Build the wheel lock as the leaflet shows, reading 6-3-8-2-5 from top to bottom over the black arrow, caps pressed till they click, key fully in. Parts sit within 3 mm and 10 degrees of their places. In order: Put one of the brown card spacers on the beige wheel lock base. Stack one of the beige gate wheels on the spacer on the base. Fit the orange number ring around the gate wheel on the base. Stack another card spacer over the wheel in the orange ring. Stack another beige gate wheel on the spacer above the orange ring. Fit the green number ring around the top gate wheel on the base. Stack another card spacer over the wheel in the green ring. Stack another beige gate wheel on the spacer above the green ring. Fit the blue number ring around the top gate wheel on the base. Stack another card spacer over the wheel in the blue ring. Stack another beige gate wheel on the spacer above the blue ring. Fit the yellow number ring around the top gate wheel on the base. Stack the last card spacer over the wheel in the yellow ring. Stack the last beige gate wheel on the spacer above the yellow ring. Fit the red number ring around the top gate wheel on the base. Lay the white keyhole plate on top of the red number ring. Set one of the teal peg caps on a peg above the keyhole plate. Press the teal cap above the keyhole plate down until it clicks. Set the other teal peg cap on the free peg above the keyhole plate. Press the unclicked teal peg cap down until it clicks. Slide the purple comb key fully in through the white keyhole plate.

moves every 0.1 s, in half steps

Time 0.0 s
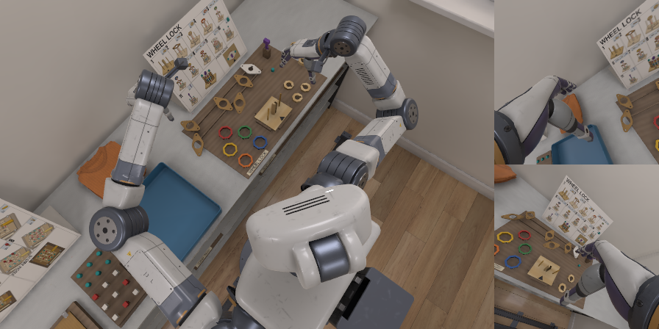C571 R532681391500600500421500562096t515488623i521606624m504606625r487607622l472604602e607688353 L423674357500600500579500438096t515512623i521394624m504394625r487393622l472396602e419655267

hold
B500495505
B500484516
B500468532
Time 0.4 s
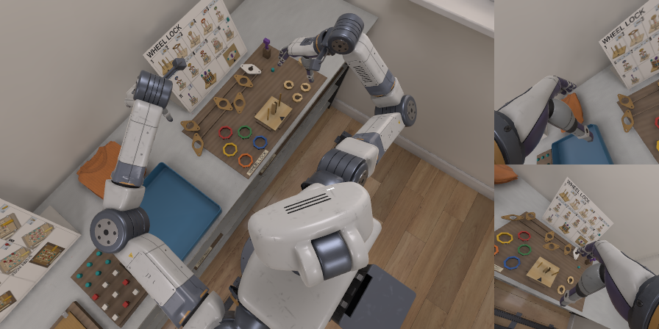C571 R530681393500600500419500559096t515488623i521606624m504606625r487607622l472604602e607688357 L422674356500600500581500441096t515512623i521394624m504394625r487393622l472396602e420655267

B500454547
B498445556
B496441560
B494443559
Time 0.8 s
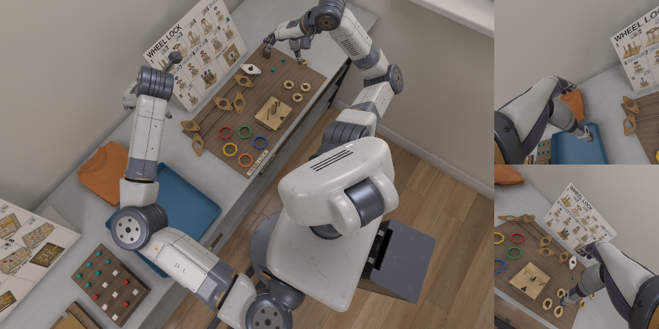C571 R521681411500600500411500546096t515488623i521606624m504606625r487607622l472604602e602688383 L420674357500600500589500454096t515512623i521394624m504394625r487393622l472396602e430655267

B492449554
B492461543
B494475528
hold
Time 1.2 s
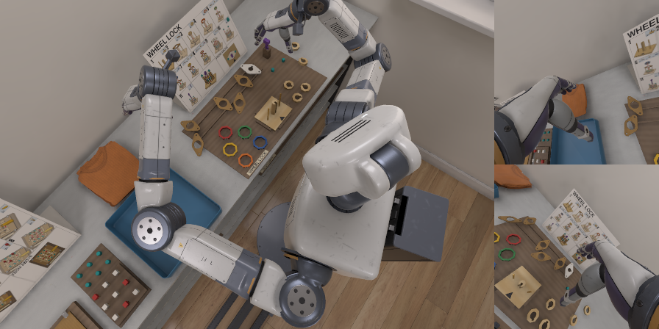C571 R514682420500600499407500535096t515488623i521606624m504606625r487607622l472604602e597688404 L420674355500600500593500464096t515512623i521394624m504394625r487393622l472396602e441655267

hold
hold
hold
hold
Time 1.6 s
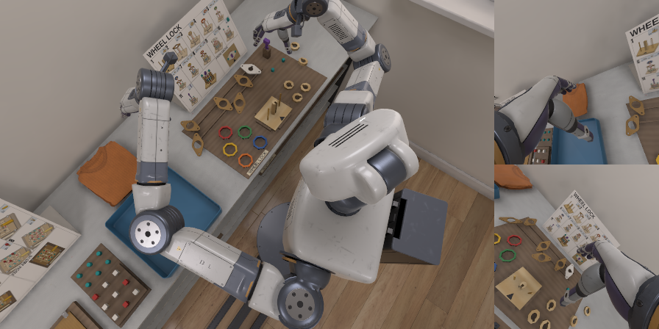C571 R513681418500600500407500536096t515488623i521606624m504606625r487607622l472604602e596688404 L419674353500600500593500464096t515512623i521394624m504394625r487393622l472396602e441655266

hold
hold
hold
hold
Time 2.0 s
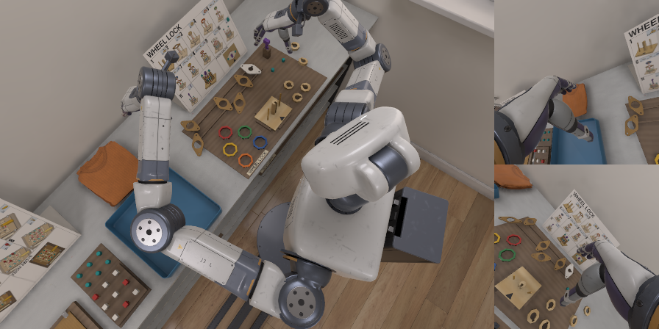C571 R514681418500600500407500536096t515488623i521606624m504606625r487607622l472604602e597688404 L419674354500600500593500464096t515512623i521394624m504394625r487393622l472396602e441655267

hold
hold
hold
Re493504501
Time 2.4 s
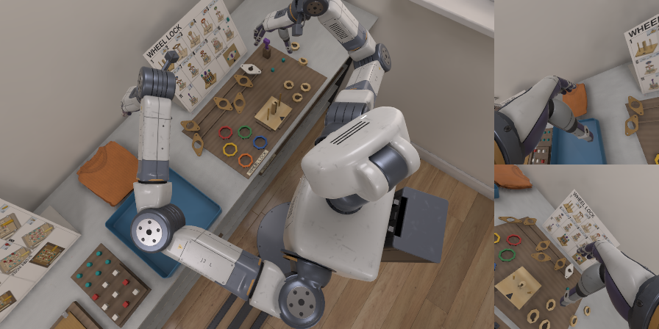C571 R514681419500600500407500536096t515488623i521606624m504606625r487607622l472604602e597688404 L419674354500600500593500464096t515512623i521394624m504394625r487393622l472396602e441655267

Re484516502
Re475524502
Re471528502
Re471528502
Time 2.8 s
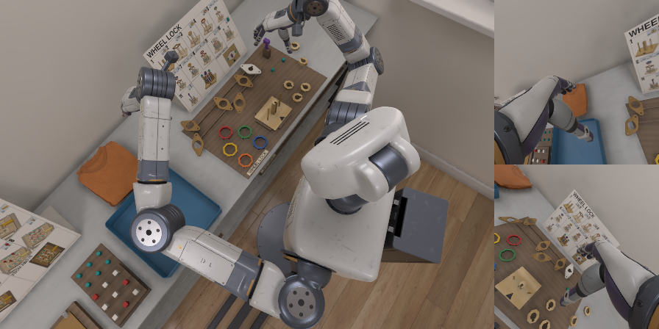C571 R514681419500600500407500536096t515488623i521606624m504606625r487607622l472604602e593692404 L419674354500600500593500464096t515512623i521394624m504394625r487393622l472396602e441655267

R500502500t500504501i500496501m500495500r500495500l500497502e471526502 L501500498
R492508499500494500500t500512501i500488501m500488500r500488500l500491505e487514501 L497500488
R482520496500488500500i500486501m500488500r500488500e508500497 L493500473
R466542493503476499500t500512500i500489500m500488500r500488500l501491504e516498494 L486500448
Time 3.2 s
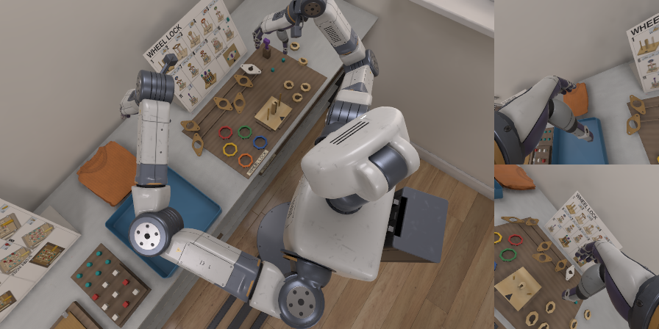C571 R512684418500600500405500531079t515499624i521592626m504594625r488594622l472596607e590695405 L418674351500600500593500464096t515512623i521394624m504394625r487393622l472396602e440655265

R451562491503464499500t500504500i500499500m500499500r500494500 L481500424e471496423
R432584490503452499500t500516500i500493500m500495500r500494500l500494502 L474500401e466492399
R420598488502442501500t500505500i500496500m500495500r500496500e485512500 L471500384e470498386
R410610486504436502500m500495500l500497501e475506506 L469500372
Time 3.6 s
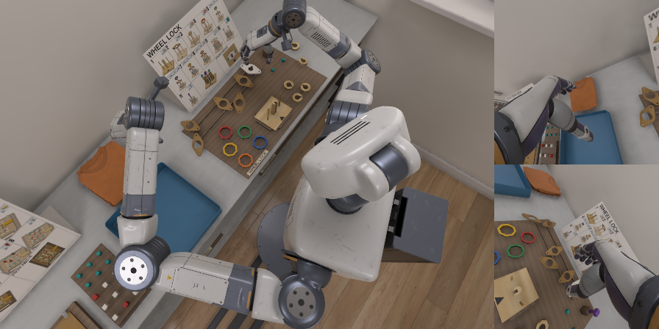C571 R499699416501600502400501499062t515510624i521586626m504588625r488587622l472589609e590695404 L414674332500600500593501464096t515512623i521394624m504394625r487393622l472396602e435655248

R406618484505430502500t500503500i500498500m500499500e464498517 L467502367
R405616486505432502500t500499500i500499500m500498500r500499500e458472530 L469498374
R409612488505434504500 L470500381
R415608490503438503500 L473500394
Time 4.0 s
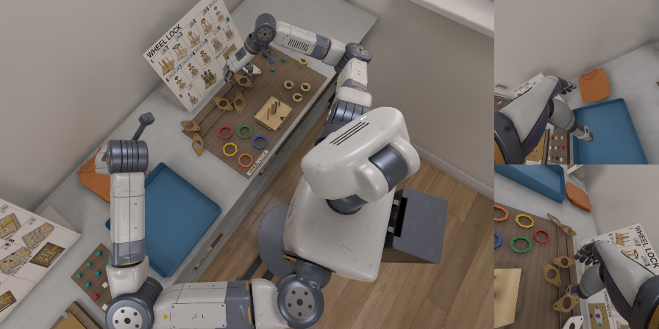C571 R482721414498600504410500457061t515509624i521585626m504586625r488586622l473588609e582692409 L408674309500600500593500464096t515512623i521394624m504394625r487393622l472396602e432659225

R415608490502438505500 L475500403
R417600489502442505500 L480500421
R426588489502448505500 L484500443
R443568490503460503500 L491500465
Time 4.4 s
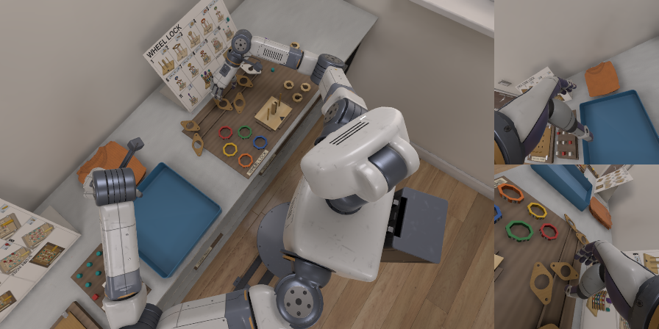C571 R467739412494600504431499428062t515509624i521585626m504586625r488586622l473588610e563702408 L404674295500600500593500464096t515512623i521394624m504394625r487393622l472396602e434661211

R461548494504470502500
R479528497502484501500
hold
R498504499500498500500
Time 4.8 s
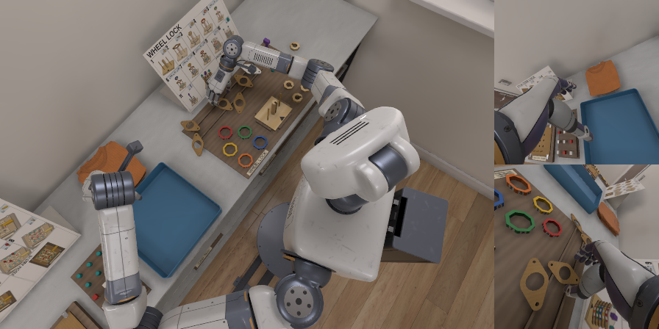C571 R463744411494600504438499421062t515509624i521585626m504585625r488586622l473588610e554705406 L404674294500600500593500464096t515512623i521394624m504394625r487393622l472396602e435661210

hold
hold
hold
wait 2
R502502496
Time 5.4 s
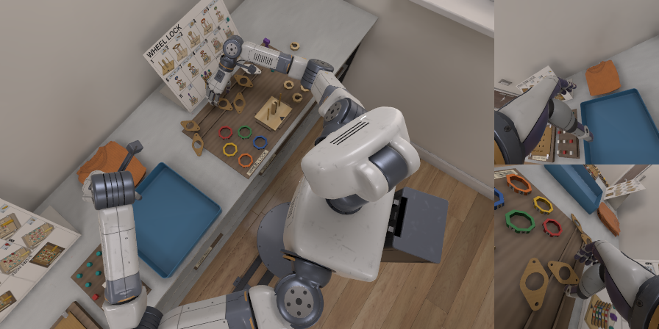C571 R463744411494600504439499421062t515509624i521585626m504585625r488586622l473588610e554705406 L404674294500600500593500464096t515512623i521394624m504394625r487393622l472396602e435661210

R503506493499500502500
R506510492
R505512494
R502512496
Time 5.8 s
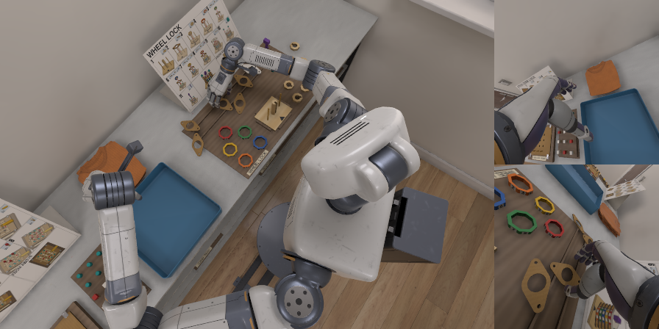C571 R464746410493600504439499421062t515509624i521585626m504585625r488586622l473588610e556706405 L404674294500600500593500464096t515512623i521394624m504394625r487393622l472396602e435661210

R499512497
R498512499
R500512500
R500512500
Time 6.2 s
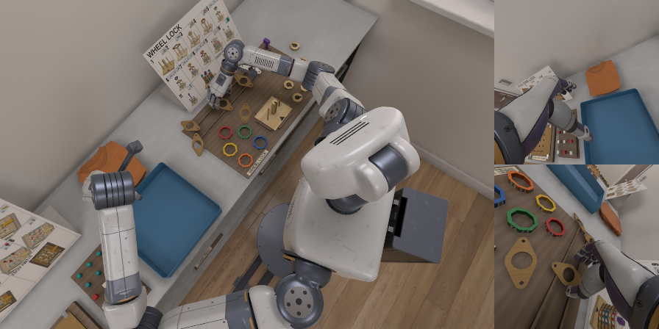C571 R464748410493600504439498421062t515509624i521585626m504585625r488586622l473588610e556707405 L404674294500600500593500464096t515512623i521394624m504394625r487393622l472396602e435661210

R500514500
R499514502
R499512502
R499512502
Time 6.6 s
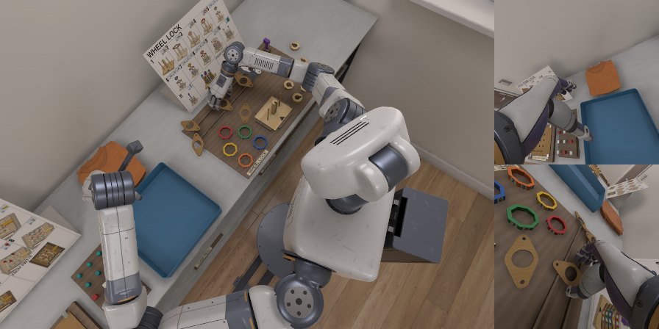C571 R464751410493600504439498421062t515509624i521585626m504585625r488586622l473588610e555707404 L404674294500600500593500464096t515512623i521394624m504394625r487393622l472396602e435661210

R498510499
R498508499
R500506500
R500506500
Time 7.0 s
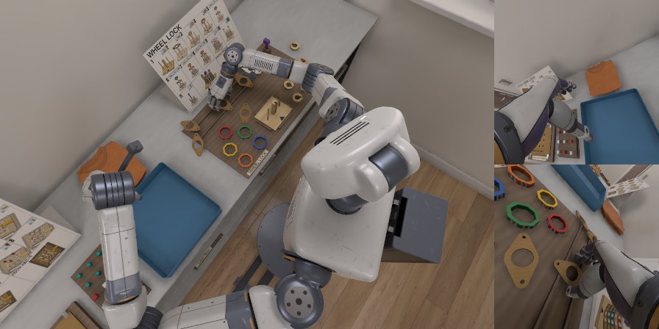C571 R463752410493600504439499421062t515509624i521585626m504585625r488586622l473588610e555708404 L404674294500600500593500464096t515512623i521394624m504394625r487393622l472396602e435661210

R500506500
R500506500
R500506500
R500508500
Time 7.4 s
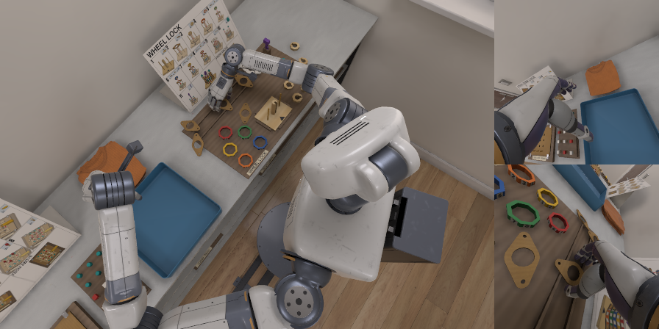C571 R463753410493600504439499421062t515509624i521585626m504585625r488586622l473588610e555708404 L404674294500600500593500464096t515512623i521394624m504394625r487393622l472396602e435661210

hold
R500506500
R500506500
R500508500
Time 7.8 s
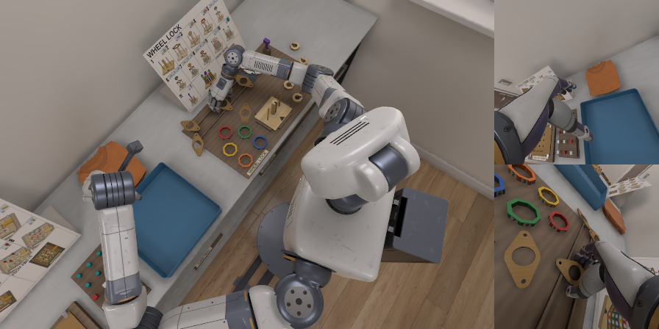C571 R463755410493600504439499421062t515509624i521585626m504585625r488586622l473588610e555709403 L404674294500600500593500464096t515512623i521394624m504394625r487393622l472396602e435661210

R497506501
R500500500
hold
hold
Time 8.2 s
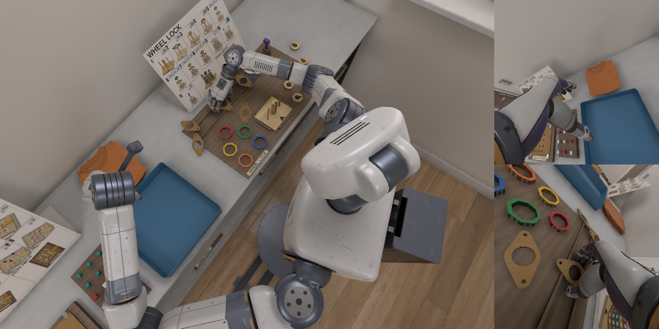C571 R463755410493600504439498421062t515509624i521585626m504585625r488586622l473588610e555709403 L404674294500600500593500464096t515512623i521394624m504394625r487393622l472396602e435661210

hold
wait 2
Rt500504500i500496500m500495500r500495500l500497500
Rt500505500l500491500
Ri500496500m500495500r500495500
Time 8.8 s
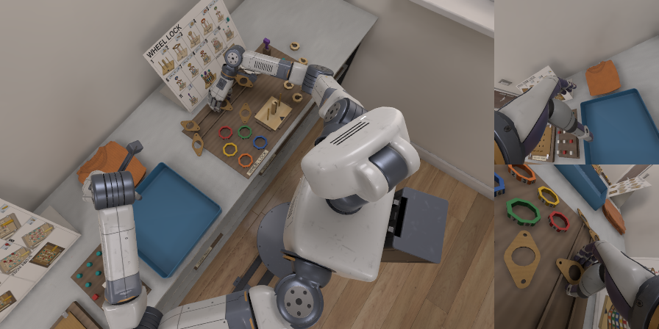C571 R463755410493600504439498421054t515512624i521582626m504581625r488582622l473581610e555709403 L404674294500600500593500464096t515512623i521394624m504394625r487393622l472396602e435661210

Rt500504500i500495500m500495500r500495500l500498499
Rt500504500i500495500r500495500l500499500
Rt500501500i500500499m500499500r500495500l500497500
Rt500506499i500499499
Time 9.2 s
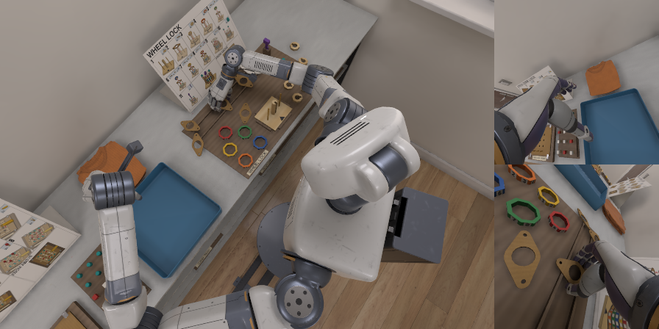C571 R463754410493600504439498421051t515513625i521579625m504579626r488577622l473578609e555709403 L404674294500600500593500464096t515512623i521394624m504394625r487393622l472396602e435661210

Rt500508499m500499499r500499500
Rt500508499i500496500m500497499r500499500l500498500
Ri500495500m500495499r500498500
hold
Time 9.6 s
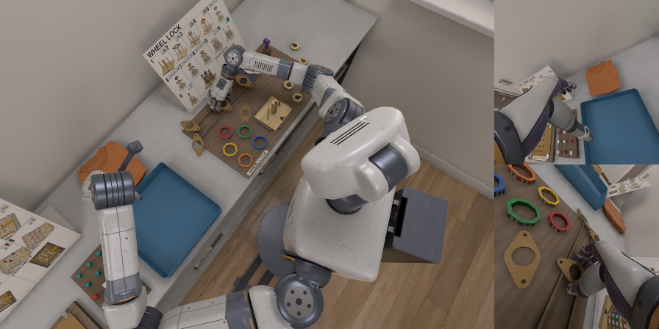C571 R463754410493600504439498421049t515515624i521579625m504579625r488575622l473576609e555709403 L404674294500600500593500464096t515512623i521394624m504394625r487393622l472396602e435661210

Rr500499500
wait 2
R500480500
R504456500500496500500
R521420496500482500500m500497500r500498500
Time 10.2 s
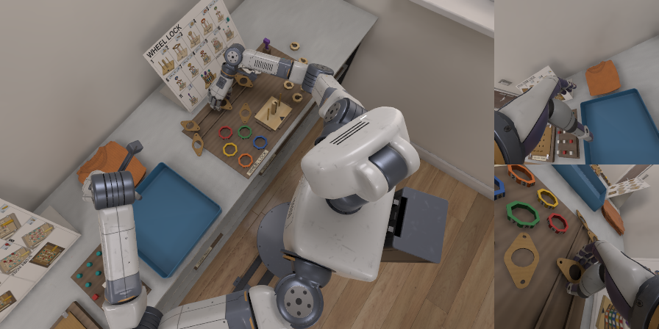C571 R463751410493600504439498420049t515515624i521578625m504579625r488575622l473576609e555708404 L404674294500600500593500464096t515512623i521394624m504394625r487393622l472396602e435661210

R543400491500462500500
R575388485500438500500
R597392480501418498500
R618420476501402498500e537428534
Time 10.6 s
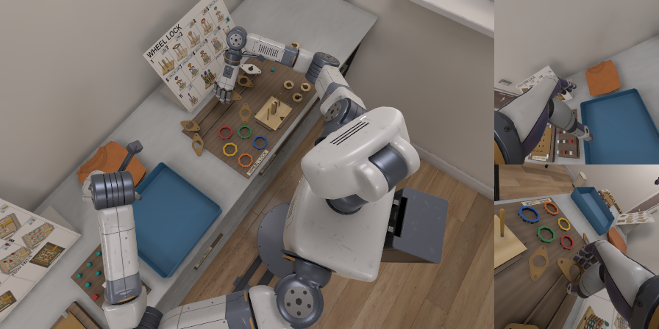C571 R475732407491600502470499405049t515515624i521578625m504579626r488573622l473576609e559699409 L404674294500600500593500464096t515512623i521394624m504394625r487393622l472396602e435661210

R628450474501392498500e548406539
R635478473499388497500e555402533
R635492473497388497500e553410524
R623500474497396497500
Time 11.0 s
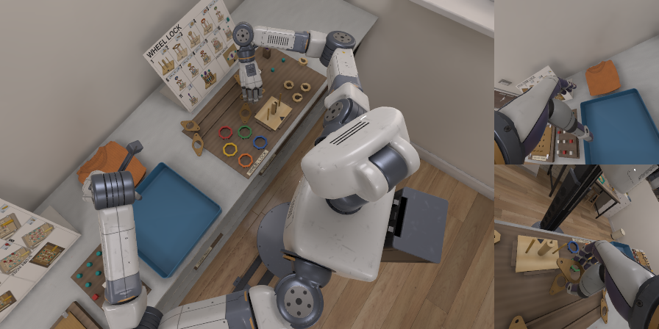C571 R499725402492600497539500408049t515515624i521578625m504579626r488573622l473576609e569682415 L404674294500600500593500464096t515512623i521394624m504394625r487393622l472396602e435661210

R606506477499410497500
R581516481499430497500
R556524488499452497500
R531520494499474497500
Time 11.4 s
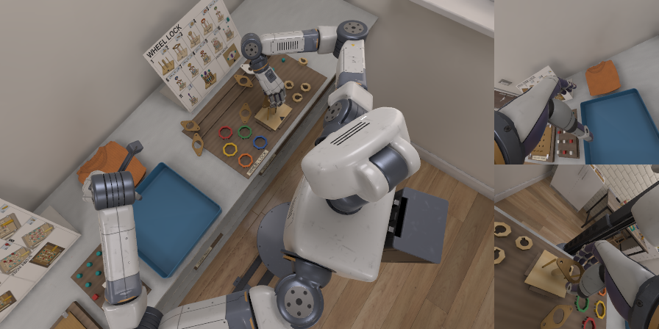C571 R516727398495600494577500436049t515515624i521578625m504579626r488573622l473576609e576675416 L404674294500600500593500464096t515512623i521394624m504394625r487393622l472396602e435661210

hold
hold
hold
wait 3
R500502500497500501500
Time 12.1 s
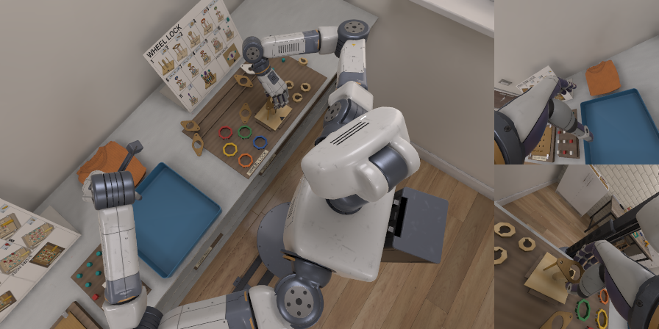C571 R517729398496600494580499440049t515515624i521578625m504579626r488573622l473576609e576674416 L404674294500600500593500464096t515512623i521394624m504394625r487393622l472396602e435661210

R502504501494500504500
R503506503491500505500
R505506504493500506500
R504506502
